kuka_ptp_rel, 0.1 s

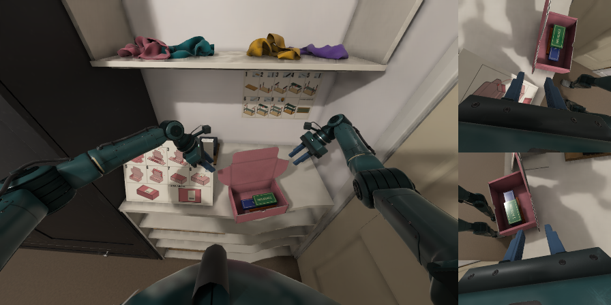R joints 60 27 -13 33 62 -101 -102, 589 -332 967, 1 61 -79, 100 1 2, 40. L joints 71 27 -77 76 92 -64 -40, 555 31 990, 8 -53 -85, -99 -12 -2, 40. Torso joints 483. Base. Head -5 40. Camera 114 -7 1420, 76 -6 -64, -8 -100 0

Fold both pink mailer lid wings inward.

R: PTP_REL {A1 0.32, A2 0.00, A3 0.00, A4 -0.59, A5 -0.13, A6 0.07, A7 -0.35}
L: PTP_REL {A1 -0.01, A2 0.09, A3 -0.30, A4 0.62, A5 -0.64, A6 0.39, A7 1.02}
